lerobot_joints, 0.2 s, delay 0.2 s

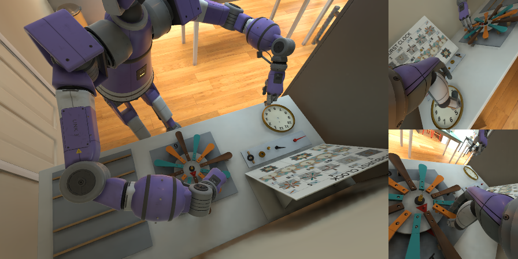R joints 88 42 -83 80 108 -57 -64, 507 -124 50, -1 0 -100, 2 100 0, 15, tips 15 31 124, 24 60 125, 7 63 125, -10 43 56. L joints 48 64 -24 97 90 -67 -41, 476 317 119, 0 0 -100, -58 81 0, 21, tips 17 -21 107, 17 -72 108, 6 -43 74, -10 -40 66. Torso joints 459. Base. Camera 545 -303 785, -28 38 -88, 77 63 3
{"right_j1.pos": 87.8, "right_j2.pos": 42.0, "right_j3.pos": -83.3, "right_j4.pos": 79.5, "right_j5.pos": 107.5, "right_j6.pos": -56.5, "right_j7.pos": -64.4, "right_grip.pos": 15, "right_thumb_x.pos": 15.0, "right_thumb_y.pos": 31.5, "right_thumb_z.pos": 124.1, "right_index_x.pos": 24.2, "right_index_y.pos": 59.8, "right_index_z.pos": 125.5, "right_middle_x.pos": 6.8, "right_middle_y.pos": 62.6, "right_middle_z.pos": 125.5, "right_ring_x.pos": -10.1, "right_ring_y.pos": 42.8, "right_ring_z.pos": 56.2, "left_j1.pos": 47.8, "left_j2.pos": 63.5, "left_j3.pos": -24.2, "left_j4.pos": 96.7, "left_j5.pos": 89.9, "left_j6.pos": -66.8, "left_j7.pos": -41.2, "left_grip.pos": 22, "left_thumb_x.pos": 16.9, "left_thumb_y.pos": -21.4, "left_thumb_z.pos": 106.6, "left_index_x.pos": 16.8, "left_index_y.pos": -72.2, "left_index_z.pos": 107.9, "left_middle_x.pos": 6.3, "left_middle_y.pos": -43.3, "left_middle_z.pos": 73.8, "left_ring_x.pos": -10.1, "left_ring_y.pos": -39.9, "left_ring_z.pos": 65.9, "t1.pos": 458.8, "forward.pos": 0.0, "left.pos": 0.0, "turn_left.pos": 0.0}

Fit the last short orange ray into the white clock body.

{"right_j1.pos": 87.5, "right_j2.pos": 42.0, "right_j3.pos": -83.2, "right_j4.pos": 79.6, "right_j5.pos": 107.4, "right_j6.pos": -56.2, "right_j7.pos": -64.6, "right_grip.pos": 0, "right_thumb_x.pos": 16.7, "right_thumb_y.pos": 43.7, "right_thumb_z.pos": 120.9, "right_index_x.pos": 23.3, "right_index_y.pos": 54.8, "right_index_z.pos": 124.2, "right_middle_x.pos": 6.4, "right_middle_y.pos": 56.5, "right_middle_z.pos": 123.3, "right_ring_x.pos": -10.0, "right_ring_y.pos": 42.0, "right_ring_z.pos": 56.7, "left_j1.pos": 47.8, "left_j2.pos": 63.6, "left_j3.pos": -24.2, "left_j4.pos": 96.7, "left_j5.pos": 89.9, "left_j6.pos": -66.8, "left_j7.pos": -41.3, "left_grip.pos": 23, "left_thumb_x.pos": 17.0, "left_thumb_y.pos": -20.7, "left_thumb_z.pos": 106.6, "left_index_x.pos": 16.8, "left_index_y.pos": -72.3, "left_index_z.pos": 107.8, "left_middle_x.pos": 6.3, "left_middle_y.pos": -43.5, "left_middle_z.pos": 73.3, "left_ring_x.pos": -10.0, "left_ring_y.pos": -39.9, "left_ring_z.pos": 66.0, "t1.pos": 458.9, "forward.pos": 0.1, "left.pos": -0.3, "turn_left.pos": 0.0}
